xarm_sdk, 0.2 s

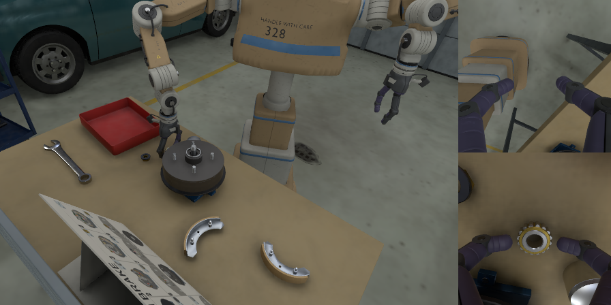R 366 -382 6, 0 0 -100, -96 28 0, 48, tips 0 -32 130, 0 32 131. L 307 312 258, 0 0 -100, 100 9 0, 50, tips 0 34 145, 0 -33 146. Base. Camera 1176 -108 744, -76 -5 -65, -14 99 8
right.set_servo_cartesian([366.5, -382.2, 6.1, 179.9, 0.2, -106.5])
right.set_gripper_position(323)
right.move_thumb(0.0, -32.4, 130.3)
right.move_index(0.0, 32.1, 130.7)
left.set_servo_cartesian([307.2, 311.5, 257.8, 180.0, -0.1, 95.0])
left.set_gripper_position(339)
left.move_thumb(0.0, 34.0, 145.5)
left.move_index(0.0, -33.0, 146.4)
base.move(0.0, 0.0, 0.0)

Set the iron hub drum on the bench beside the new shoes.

right.set_servo_cartesian([366.6, -380.4, 6.7, 179.9, 0.2, -106.4])
right.set_gripper_position(321)
right.move_thumb(0.0, -32.9, 130.1)
right.move_index(0.0, 32.1, 130.0)
left.set_servo_cartesian([307.2, 311.5, 257.7, 180.0, 0.0, 95.0])
left.move_thumb(0.0, 34.5, 145.5)
left.move_index(0.0, -32.7, 146.1)
